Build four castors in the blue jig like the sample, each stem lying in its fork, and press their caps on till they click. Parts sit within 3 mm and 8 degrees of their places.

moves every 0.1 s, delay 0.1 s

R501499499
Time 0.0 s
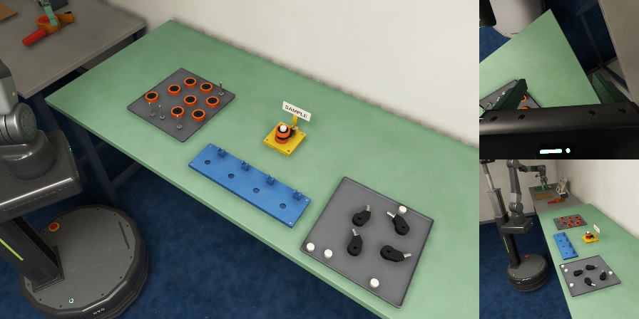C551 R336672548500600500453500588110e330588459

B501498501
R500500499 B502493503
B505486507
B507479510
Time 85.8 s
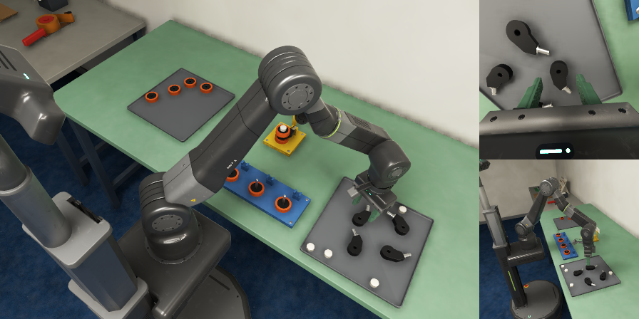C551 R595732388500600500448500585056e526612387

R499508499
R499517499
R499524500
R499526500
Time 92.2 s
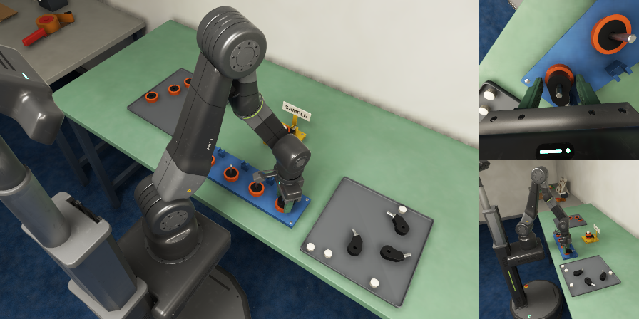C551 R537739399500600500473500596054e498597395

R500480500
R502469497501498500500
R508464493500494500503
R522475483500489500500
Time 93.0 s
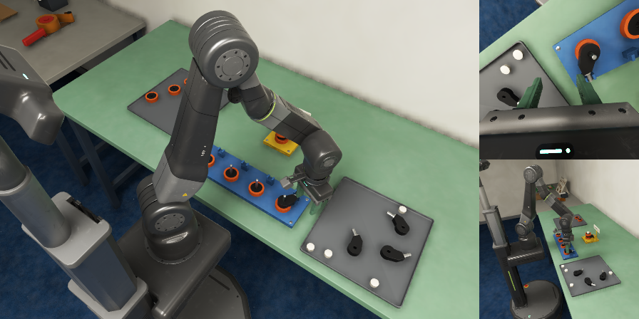C551 R554725388499600501448499585057e495593384

R540505470499481499500
R540505470500481499500
R540506471500481499500
R538507472499482499500
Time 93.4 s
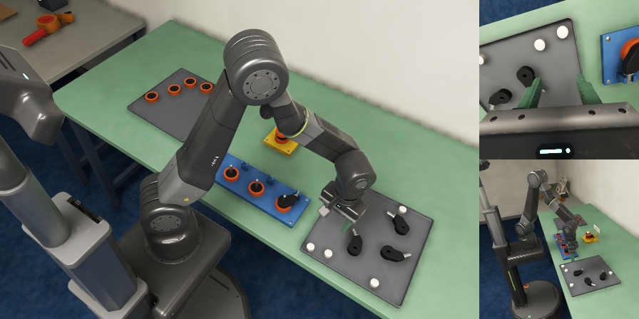C551 R575728373500600501423499564057e512601379

R534508475499484499500
R524509481500488500500
R515509489500492500500
R506505495
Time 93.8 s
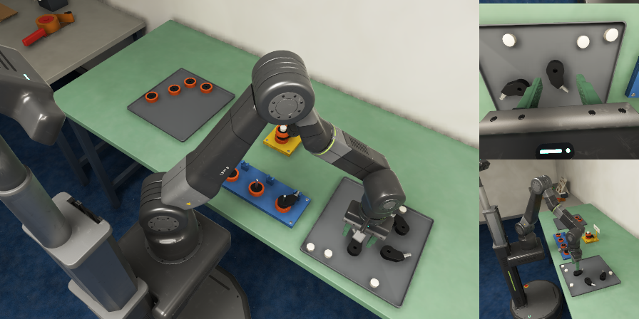C551 R586732364499600500412499548057e522607375

hold
R499499500
hold
R499501500
R499508501
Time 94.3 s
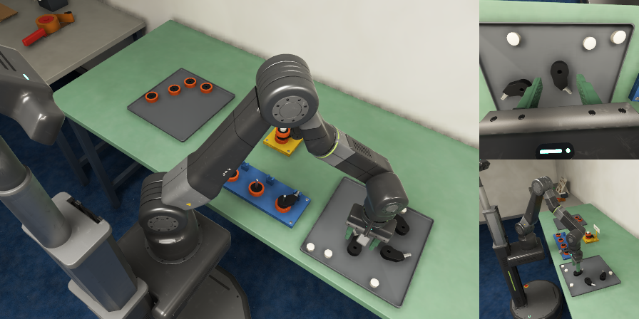C551 R587733364500600500412500548057e523608375

R499516501
R499523501
R498526500
R499520500
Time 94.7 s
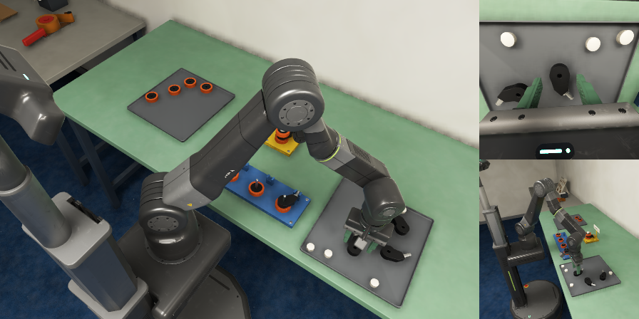C551 R587739364500600500412500548057e527611375

R499512500500500499467
R499506500
hold
hold
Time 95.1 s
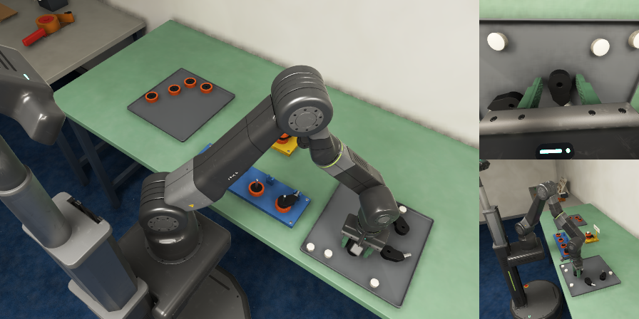C551 R587746364500600500412500548044e530614376

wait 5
R498499501
hold
hold
hold
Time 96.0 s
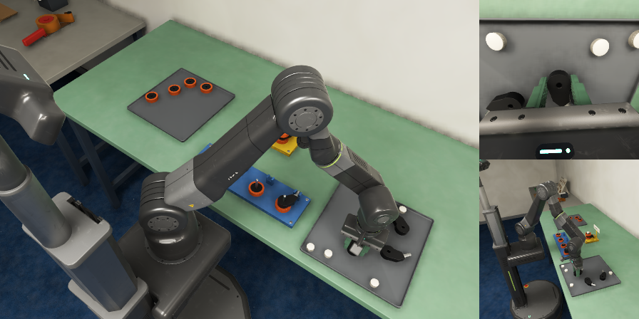C551 R587746365500600500412500548037e530614376

R499490500
R498480500
R492470504500504500500
R485464510500509500500
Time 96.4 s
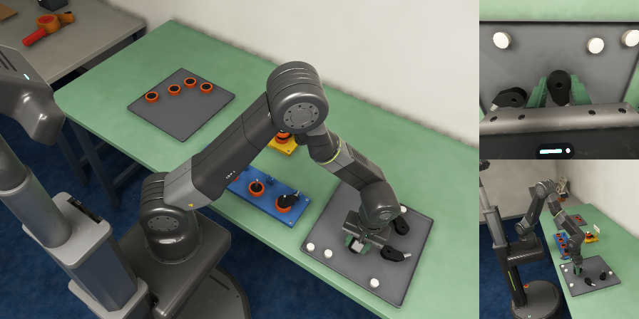C551 R585739365500600500413500550037e525610376

R474468518500512500500
R463477525500513501500
R459485529500513500500
R458490530500513500500
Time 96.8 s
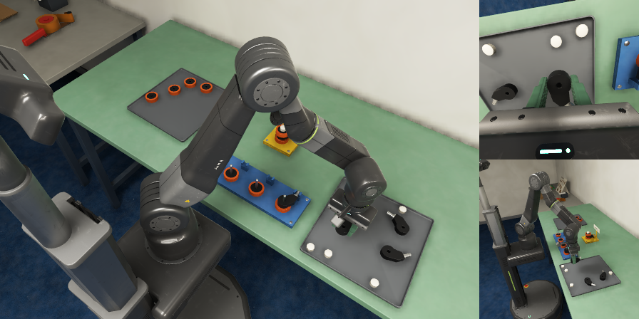C551 R574728374500600500423500564037e514602379

R457493531501514501500
R456494531501514501500
R456494530500513500500
R457494531500513500500
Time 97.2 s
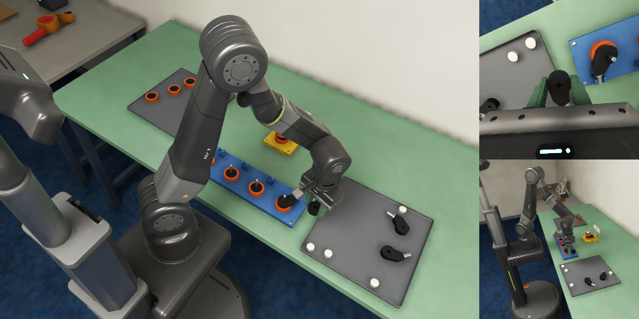C551 R555725387500600500438500578037e499595384

R457494531501514500500
R457494531501514500500
R456494530500513501500
R457495530500513501500
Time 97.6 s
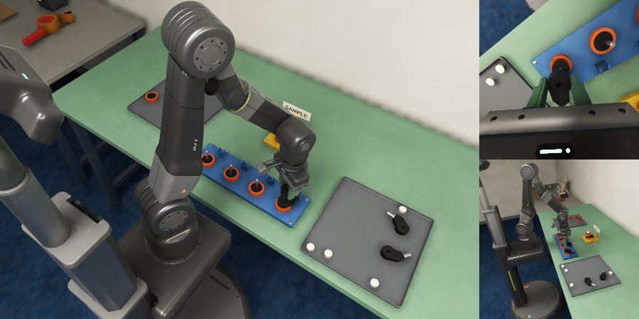C551 R533723402500600499458501591037e481589386

R460498529501513500500
R465501526501511500500
R475506518501508501500
R486508511501505501500
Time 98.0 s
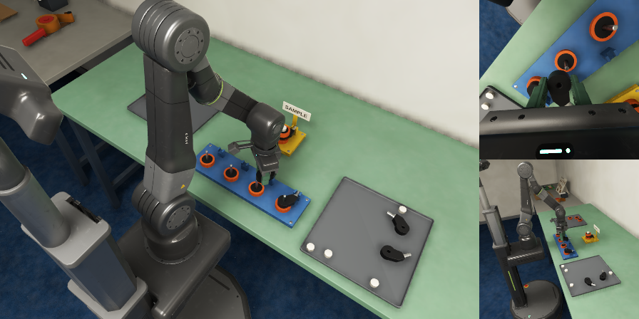C551 R519723412501600500472501596037e473588387

R495506505
R498502501
hold
R500499500
R500500500
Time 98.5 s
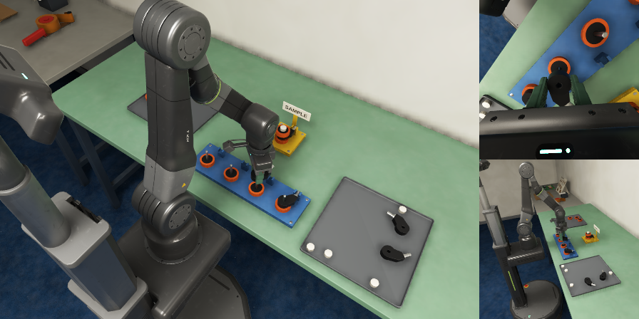C551 R517725414500600500475500597037e474588389

R500505500
R500510500500501500500
R500510500
R500508500
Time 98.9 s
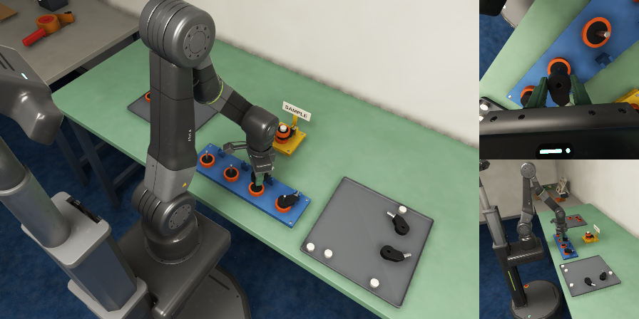C551 R517728414500600500476500597037e476589392

R500510499
R500514499
R499516500
R499516500
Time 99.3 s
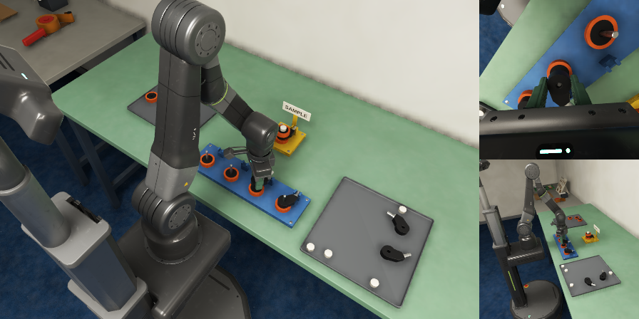C551 R517733414500600500476500597037e480591396

R500514500
R500511500
hold
R499501499
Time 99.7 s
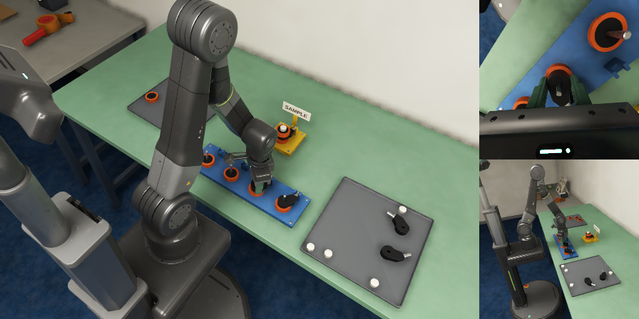C551 R517739414500600500476500597037e485594402

hold
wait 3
R500500500
hold
hold
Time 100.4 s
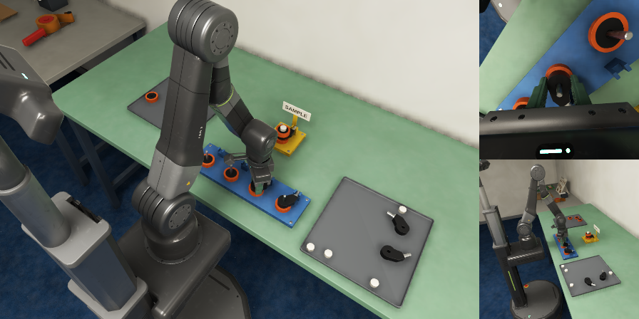C551 R517739414500600500476500597037e485594402

hold
R500500499500500500517
hold
hold
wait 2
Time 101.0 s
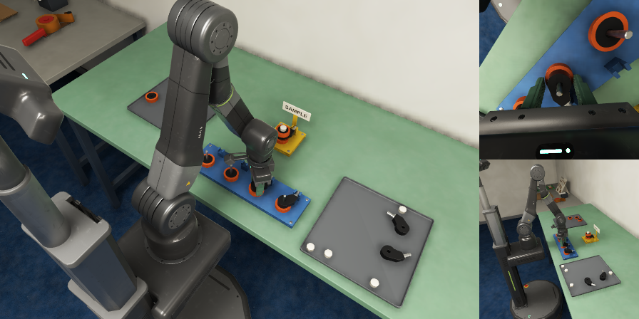C551 R517739414500600500476500597054e486594402

hold
R499499500
hold
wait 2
R500491500
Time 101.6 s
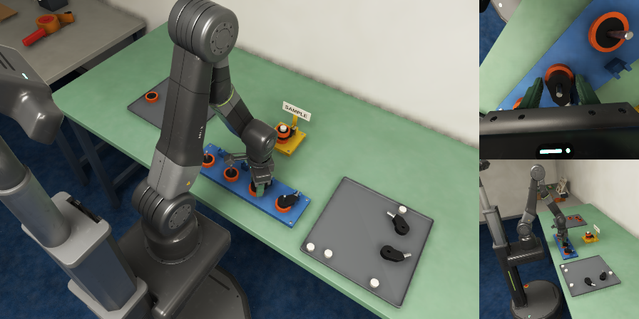C551 R517739414500600500476500597054e485594402

R500481499
R502470498500501500500
R507464495500502500503
R522473487500505500500
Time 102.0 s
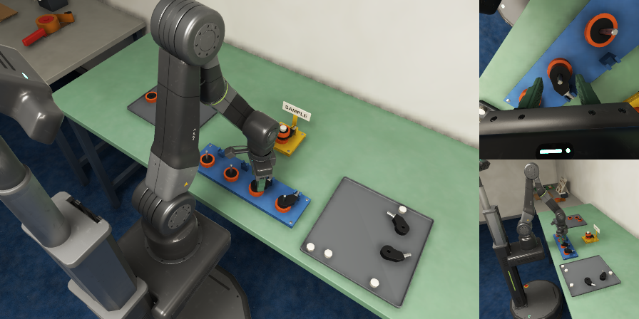C551 R518729413500600500477500597054e479591395

R537487478500509500500
R545497475499510500500
R546501474499510500500
R546503474500510500500
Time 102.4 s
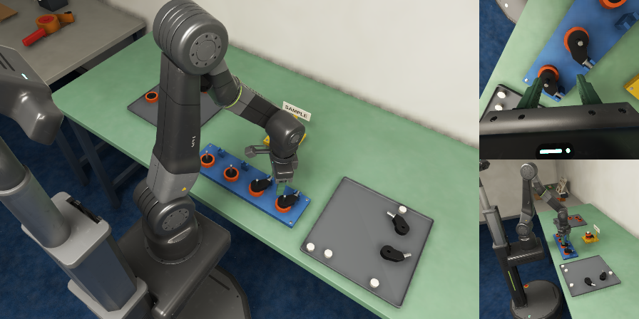C551 R534724404499600500489500599057e481589388

R546504474500510499500
R546504474499510499500
R545504473499510499500
R545504473499510499500
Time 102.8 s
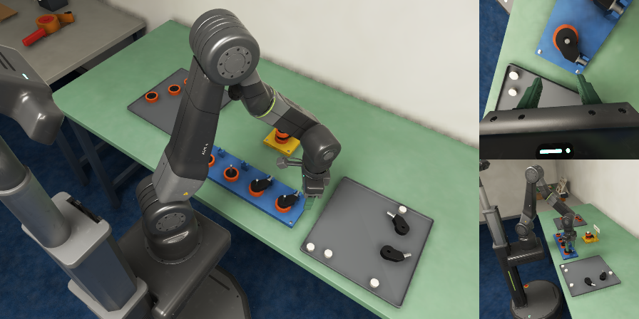C551 R557725391500600500507500600057e499595386

R545503474500510500500
R545503475500510500500
R545503474499510499500
R544503474499510499500
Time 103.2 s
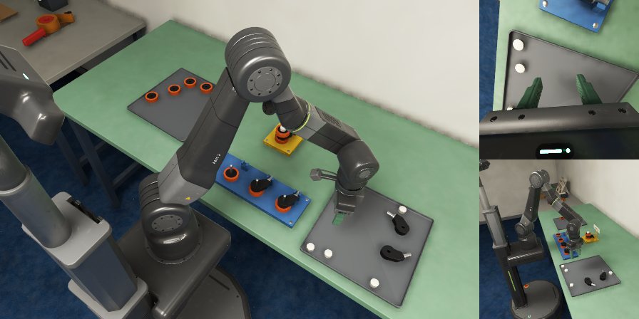C551 R578727380500600500522500598057e513602382

R544503474500510499500
R544503475500510499500
R543503475500510500500
R540505476500510500500
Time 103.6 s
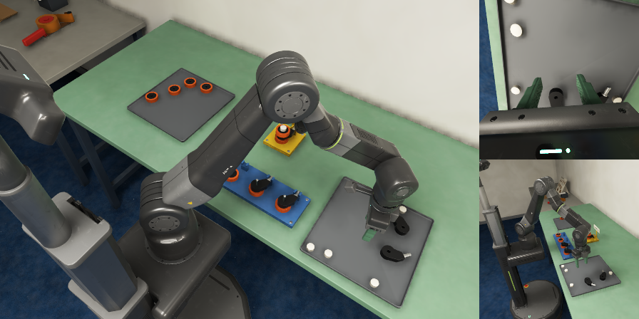C551 R598729369499600500537500593057e527611377

R536506479500508499500
R525507485500506499500
R514507491
R506504496499501499500
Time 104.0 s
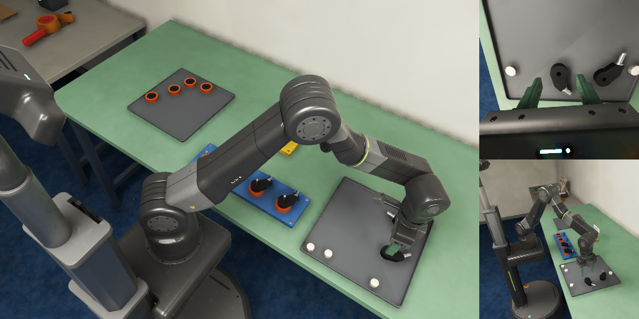C551 R609732362500600501545500589057e534618374

R501501499
hold
hold
hold
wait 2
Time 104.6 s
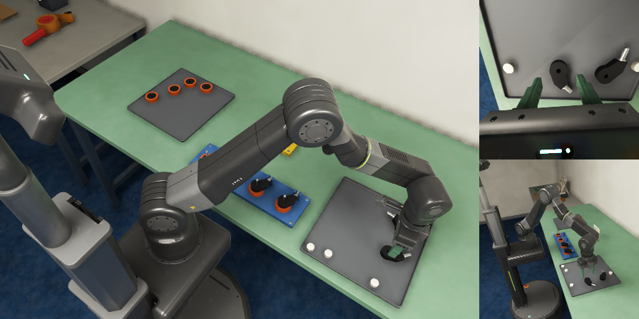C551 R611732362500600500545500589057e536620374

R498498500
hold
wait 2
R499508500
R498518500500499500500
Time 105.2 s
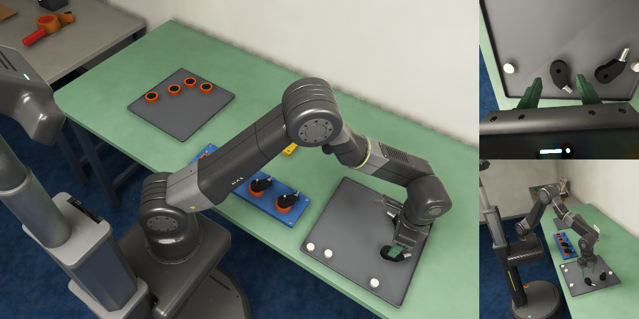C551 R611733362500600500545500589057e536620374

R498525500
R499526499500499500500
R499520499
R498512500500500500467
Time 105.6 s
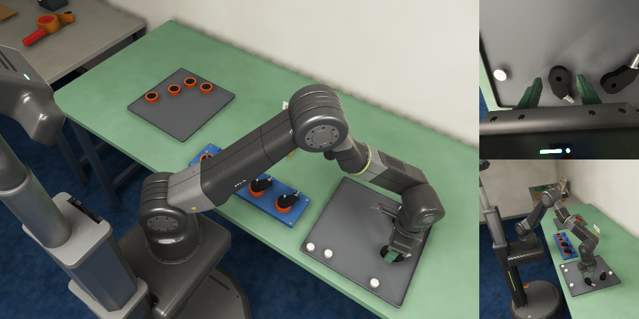C551 R610742362500600500544500590057e540624374

R498505500
R499502500
hold
hold
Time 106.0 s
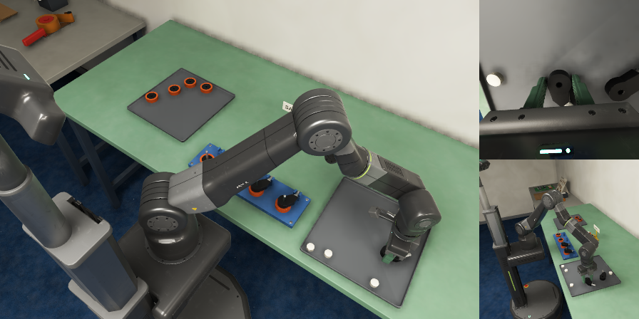C551 R610746362500600500544500590037e541626374

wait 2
R499491500
R498481501501499500500
R493469503501497500500
R486462507500495500500
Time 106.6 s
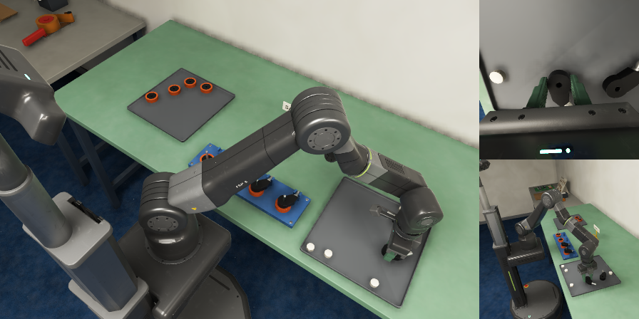C551 R610742362500600500544500590037e540624374

R474466515500493500500
R462476522500492500500
R456485525500493500500
R455491527500493500500
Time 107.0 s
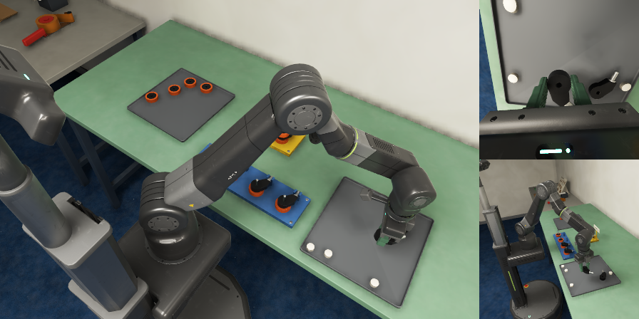C551 R600729368500600500535500594037e528612377

R454495527500492500500
R454497526500492500500
R454497526500493501500
R454497527500493501500
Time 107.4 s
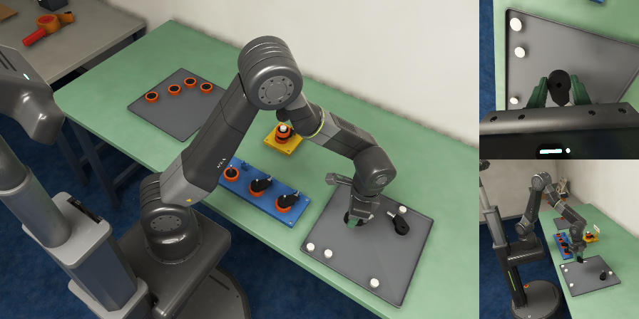C551 R577726381500600500522500598037e510600383

R454497527500492500500
R454496527501492500500
R454496527501492500500
R454497526500492501500
